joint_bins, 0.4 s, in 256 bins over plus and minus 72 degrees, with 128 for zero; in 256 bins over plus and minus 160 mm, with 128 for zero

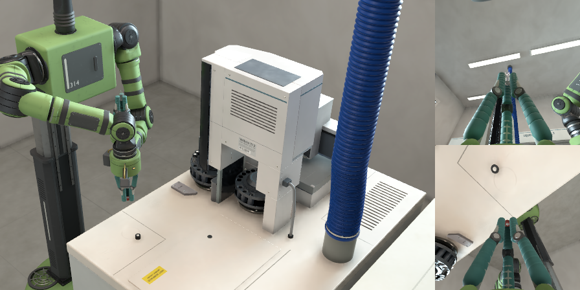R joints 108 34 -119 88 -74 72 58, 528 -180 83, 1 0 -100, -18 -98 0, 11. L joints 14 2 -53 89 13 84 141, 331 -20 263, 0 0 100, -26 -97 0, 10. Torso joints 866. Camera 1555 -1031 1096, -54 65 -53, 76 65 4

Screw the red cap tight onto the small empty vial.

143 128 139 145 137 141 123 0 128 128 128 128 128 128 128 0 128
